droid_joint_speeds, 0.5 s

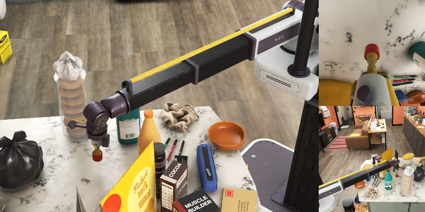R joints -77 90 254 262 -7 -90 -135, 290 969 80, 12 -2 -99, 54 -84 9, 0. Torso joints 684. Camera -714 1815 1349, 50 -59 -63, -77 -64 -1

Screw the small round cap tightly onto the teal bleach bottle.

[0.04, 0.22, 0.006, 0.006, 0.18, -0.22, -0.10, 1.00, 0.000]
